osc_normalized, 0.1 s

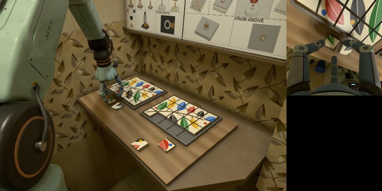R 466 281 857, 0 0 -100, -33 -94 0, 56, tips 0 -36 147, 32 18 147, -31 18 146. Base. Camera -68 -288 1294, 70 50 -51, 54 -84 -9

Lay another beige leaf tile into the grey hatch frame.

[-0.003, 0.011, -0.017, 0.002, -0.002, -0.010, 0.21, 0.000, 0.000, 0.000, 0.000, 0.000, 0.000, 0.000, 0.000, 0.000, 0.000, 0.000, 0.000]
